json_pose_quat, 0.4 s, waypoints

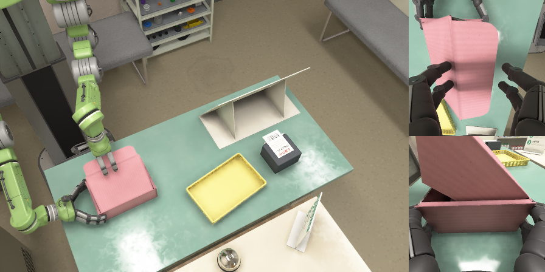R 572 -22 891, 8 94 -34, 100 -8 0, 126, tips 18 -84 139, 18 81 140, -18 80 142, -18 -83 140. L 506 70 1019, 8 -1 -100, -99 8 -8, 82, tips 19 48 146, 18 -50 147, -18 -50 147, -18 48 147. Base. Camera 1248 -12 2266, -44 30 -85, 53 85 3
{"right": {"position": [0.572, -0.022, 0.891], "rotation": [0.389, -0.601, -0.556, -0.423], "gripper": 0.126, "thumb": [0.018, -0.084, 0.139], "index": [0.018, 0.081, 0.140], "middle": [-0.018, 0.080, 0.142], "ring": [-0.018, -0.083, 0.140]}, "left": {"position": [0.506, 0.070, 1.019], "rotation": [0.024, -0.679, 0.733, -0.029], "gripper": 0.082, "thumb": [0.019, 0.048, 0.146], "index": [0.018, -0.050, 0.147], "middle": [-0.018, -0.050, 0.147], "ring": [-0.018, 0.048, 0.147]}, "base": [0.000, 0.000, 0.000]}

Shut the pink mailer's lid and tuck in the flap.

{"right": {"position": [0.573, -0.022, 0.890], "rotation": [0.389, -0.603, -0.554, -0.422], "thumb": [0.018, -0.072, 0.144], "index": [0.018, 0.062, 0.147], "middle": [-0.018, 0.049, 0.150], "ring": [-0.018, -0.049, 0.150]}, "left": {"position": [0.499, 0.070, 1.012], "rotation": [0.011, -0.679, 0.733, -0.015], "gripper": 0.078, "thumb": [0.019, 0.049, 0.146], "index": [0.018, -0.045, 0.147], "middle": [-0.018, -0.046, 0.147]}}
